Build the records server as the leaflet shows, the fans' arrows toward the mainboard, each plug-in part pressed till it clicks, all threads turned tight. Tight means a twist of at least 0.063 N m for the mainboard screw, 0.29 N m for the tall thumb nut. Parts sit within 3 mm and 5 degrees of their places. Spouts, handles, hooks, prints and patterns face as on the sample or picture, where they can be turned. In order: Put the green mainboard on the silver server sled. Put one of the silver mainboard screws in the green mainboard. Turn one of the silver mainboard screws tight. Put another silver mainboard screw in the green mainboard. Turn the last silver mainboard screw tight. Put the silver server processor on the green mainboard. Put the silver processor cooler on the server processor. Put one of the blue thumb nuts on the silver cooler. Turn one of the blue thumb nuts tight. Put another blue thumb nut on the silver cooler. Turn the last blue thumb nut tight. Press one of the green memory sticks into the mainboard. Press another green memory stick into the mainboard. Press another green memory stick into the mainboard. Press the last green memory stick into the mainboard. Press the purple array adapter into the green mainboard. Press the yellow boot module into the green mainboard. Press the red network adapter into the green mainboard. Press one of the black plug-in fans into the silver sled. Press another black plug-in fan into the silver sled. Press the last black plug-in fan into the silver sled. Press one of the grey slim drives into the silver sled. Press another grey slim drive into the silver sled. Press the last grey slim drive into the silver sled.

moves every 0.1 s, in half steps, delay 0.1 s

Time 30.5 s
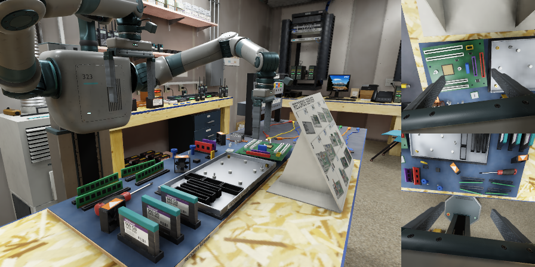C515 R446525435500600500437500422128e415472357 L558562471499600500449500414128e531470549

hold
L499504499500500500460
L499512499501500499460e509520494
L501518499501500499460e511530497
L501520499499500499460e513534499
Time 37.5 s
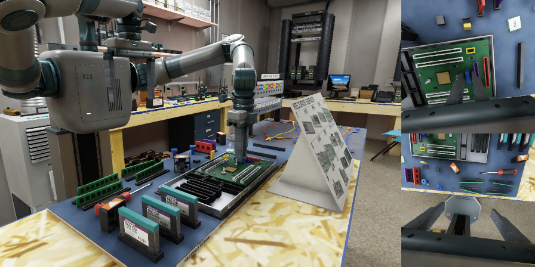C515 R446525435500600500437500422128e415472358 L533577440500600500558500581021e534477519

L498424524500490500500e490460527
L501424555500474500500
L502448593500458500500
L503478626501442501500e504508625
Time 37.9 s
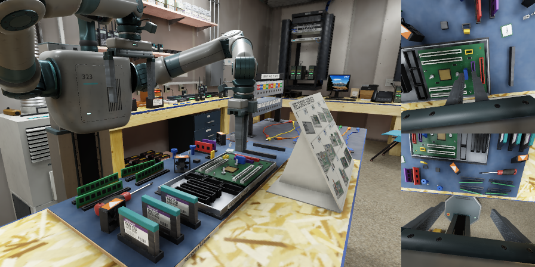C515 R446525434500600500437500422128e415472358 L533566443500600500553500585021e532471524

L504498644501430501500e504528641
L506506649500422500500e501552650
L504508647500416500500e490550650
L503508646501414499500e482556650
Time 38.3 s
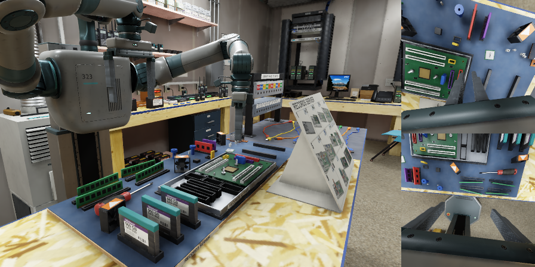C515 R446525435500600500437500422128e415472357 L534564466500600500518500598021e532474548

L504506644503414500500e473564644
L504506641503416500500e463564642
L504506639500420500500e452558634
L503506617500426500500e454552610
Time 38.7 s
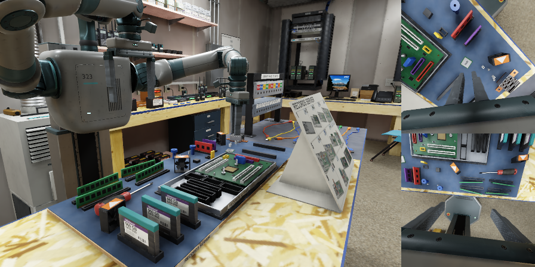C515 R446525435500600500437500422128e415472357 L535566494500600500462501592021e525487581

L502504588500434500500e462540579
L499502554503450500500
L500498525
L497498508
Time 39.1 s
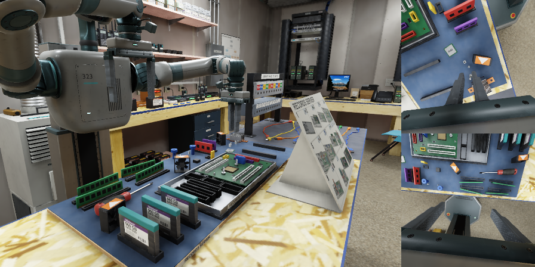C515 R446525435500600500437500422128e415472357 L536567508500600499433501574021e520492591

hold
L497498500500500500500
hold
L497500500500500500493
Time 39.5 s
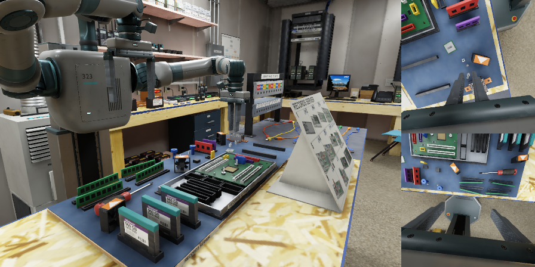C515 R446525435500600500437500422128e415472357 L536567509500600500430500571021e520493592

L493510496
L489524491
L483546486e513518485
L479562481
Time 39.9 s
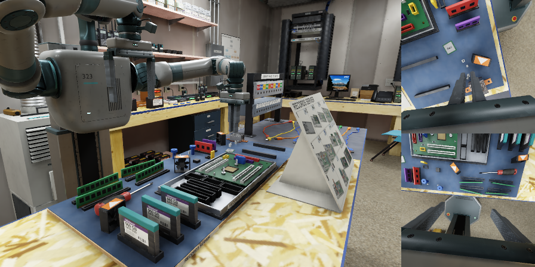C515 R446525435500600500437500422128e415472357 L535569508500600500429500571014e520493591

L483562486
L489548491
L493526496
L494510500
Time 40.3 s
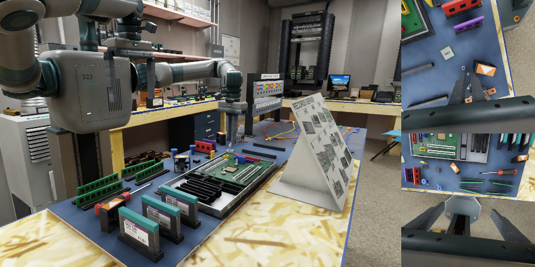C515 R446525435500600500437500422128e415472357 L533579506500600501430500571014e523496589

hold
hold
hold
L497498500500500500486
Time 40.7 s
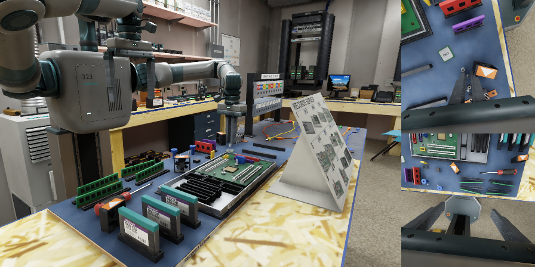C515 R446525435500600500437500422128e415472357 L532581506500600500429500571014e523497589

hold
L497498500
hold
hold
hold
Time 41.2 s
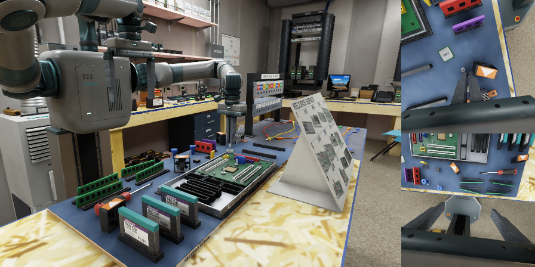C515 R446525435500600500437500422128e415472357 L532580506500600500429500571007e523497589

hold
L497494500
L497490500
hold
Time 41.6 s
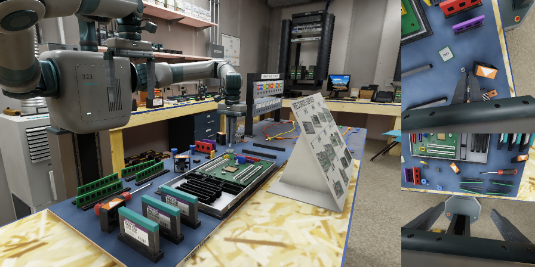C515 R446525435500600500437500422128e415472357 L532580506500600500430500571007e523497588

hold
hold
hold
L499482499
L499462499
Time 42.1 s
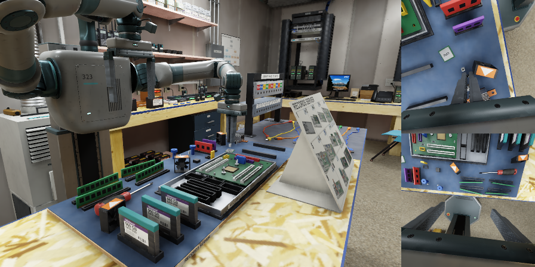C515 R446525435500600500437500422128e415472357 L532579506500600500430500571007e523496589

L497426494
L493400484
L489394452500498500500e516446456
L482410416e532432418
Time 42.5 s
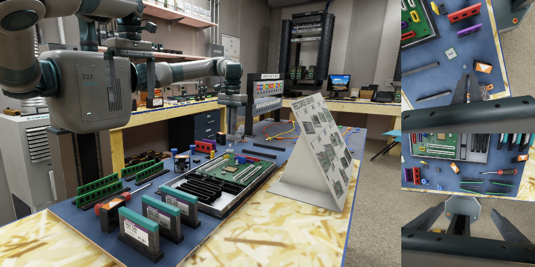C515 R446525435500600500437500422128e415472357 L532565503500600500429501571007e523492587

L479442384e542428383
L474472363500498500500e545438360
L473492355500496500500e541450350
L472504357e535466353
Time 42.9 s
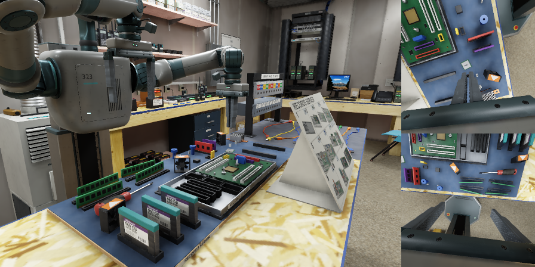C515 R446525434500600500437500422128e415472357 L529558485500600501428500570007e528482572

L474532374497496500500e528488366
L478556398e524510390
L487566435e518522427
L493558467497498500500
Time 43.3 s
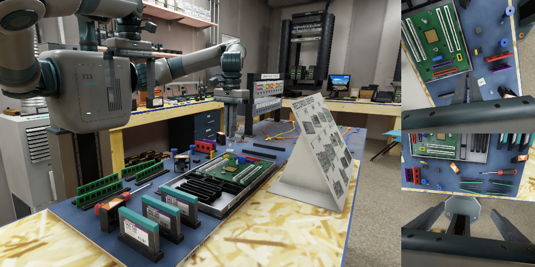C515 R446525434500600500437500422128e416472357 L526564464500600501427499568007e534478548

L497536489
hold
hold
hold
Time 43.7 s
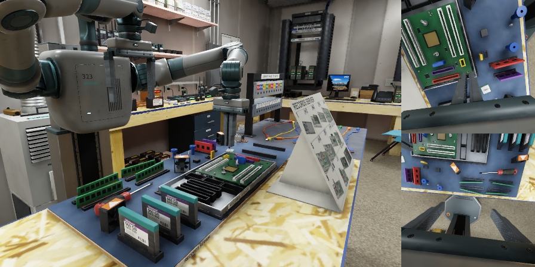C515 R446525435500600500437500422128e415472358 L525570461500600500426500568007e535481543

hold
L499510501
L497522503
L497532503
L499536501
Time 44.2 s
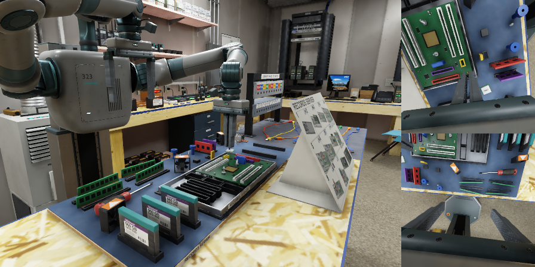C515 R446525435500600500437500422128e415472357 L525573462500600500426500568007e536483543

L497532500
L497524500500508500500
L497514500500548500500e503510494
L497506500500594500500e503510497
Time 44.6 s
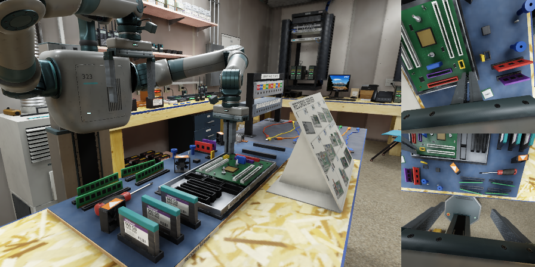C515 R446525435500600500437500422128e415472357 L525578462500600500427500568007e536485542

L499500501500628500500
L499500501501642499500e503510497
L499500501501646499500
L499500501501646499500e501508496
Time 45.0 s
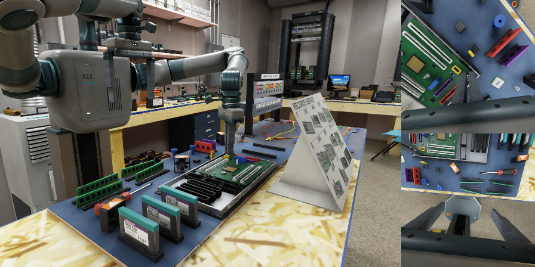C515 R446525435500600500437500422128e415472357 L525578462500600500492500600007e537487543

L499500501500646500500
L499500501500646500500e501508499
L497500500500646500500
L497500500501646499500e503508497
